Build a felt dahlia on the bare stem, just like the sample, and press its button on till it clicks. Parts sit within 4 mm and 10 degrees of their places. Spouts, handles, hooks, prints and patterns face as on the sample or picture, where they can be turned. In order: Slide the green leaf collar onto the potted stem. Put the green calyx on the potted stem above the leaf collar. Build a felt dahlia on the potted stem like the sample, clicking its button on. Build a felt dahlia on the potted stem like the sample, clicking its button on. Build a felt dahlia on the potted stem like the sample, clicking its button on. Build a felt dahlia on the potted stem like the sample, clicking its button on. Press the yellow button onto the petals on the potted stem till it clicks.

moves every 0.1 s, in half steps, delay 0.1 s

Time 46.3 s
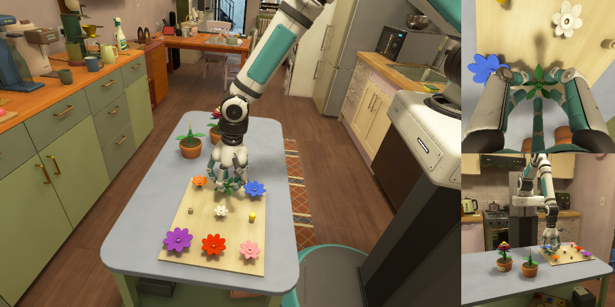C535 R505629390499600500426499567046t500469647i529491647m518525647r482525647l470490646e557482386

R497520503
R497512503
hold
hold
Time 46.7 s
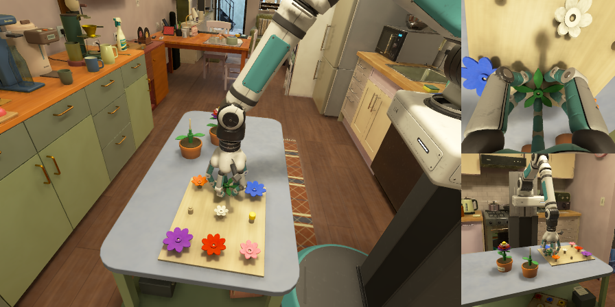C535 R504633390500600500426500567046t500469647i529491647m518525647r482525647l470490646e555486386

hold
Rt500504500i496501500m498496500r503497500l502501501
Rt500508500i493502500m496494500r505494500l506502501
Rt500506500i490503500m494491500r506492500l509503501
Rt500506500i494502500m497495500r503495500l506502500
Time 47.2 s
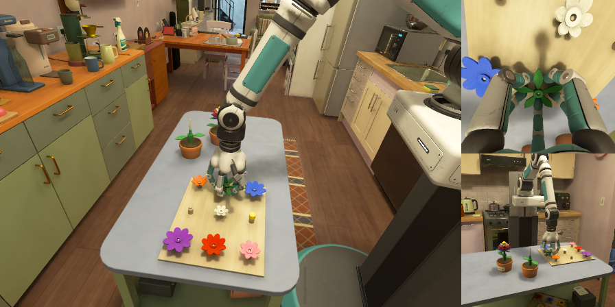C535 R505634390500600500426500567034t500475647i524492647m515520647r485520647l475492647e555486386

Rt500505499i495502499m497495499r503495499l506502499
Ri496501498m497496498r502497498l505502498
Rt500506497i491503496m494493496r506493496l509503496
Rt500499500i500500501m499500500r500501500l501500500
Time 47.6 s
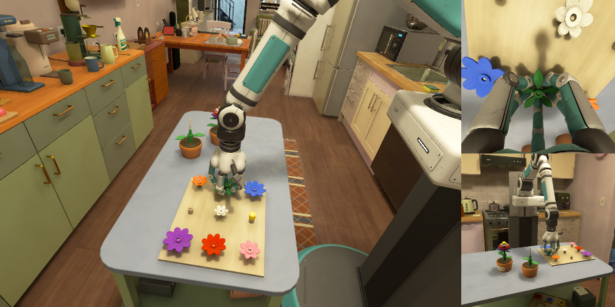C535 R505634390500600500426500567024t500480646i519494646m511515646r488516646l481494646e555486386

Rt500502499i498501499m498498499r502498499l503501499
Rt500504498i495502497m497495497r503495497l505502497
Rt500507497i491503494m495492495r506492495l509503495
Ri492502496
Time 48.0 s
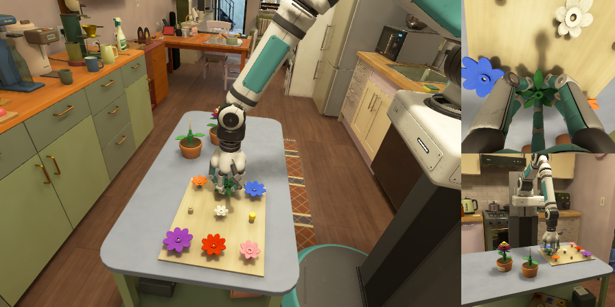C535 R504634390500600500426500567013t500485644i514496644m508512644r492511643l486496643e555486386

Rt500501500i497501499m498497498r501498499l502500499
R497496500i498501499m499498499r501499500
R497488500i498501499m499499499l500501500
R495476506t500499500i499501499r501500500l500501500
